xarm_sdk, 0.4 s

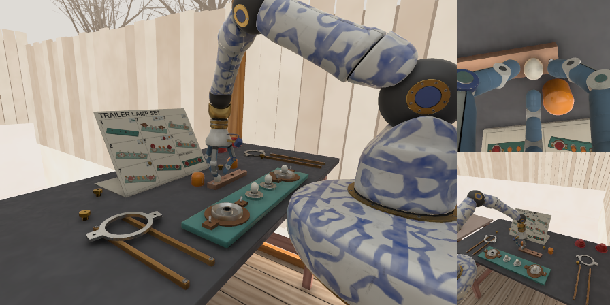R 566 -171 58, 1 0 -100, 64 77 0, 35, tips 0 -25 147, 22 13 147, -23 13 147. Base. Camera 92 486 319, 53 -81 -23, -83 -56 3
arm.set_servo_cartesian([566.3, -171.3, 58.3, 179.7, 0.5, 140.0])
arm.set_gripper_position(210)
arm.move_thumb(0.0, -25.2, 147.0)
arm.move_index(22.1, 12.8, 146.8)
arm.move_middle(-22.7, 12.7, 147.0)
base.move(0.0, 0.0, 0.0)

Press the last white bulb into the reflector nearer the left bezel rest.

arm.set_servo_cartesian([566.4, -171.1, 36.8, 179.7, 0.7, 140.0])
arm.set_gripper_position(211)
arm.move_thumb(0.0, -25.3, 147.0)
arm.move_index(22.4, 12.4, 146.8)
arm.move_middle(-22.7, 12.8, 147.0)
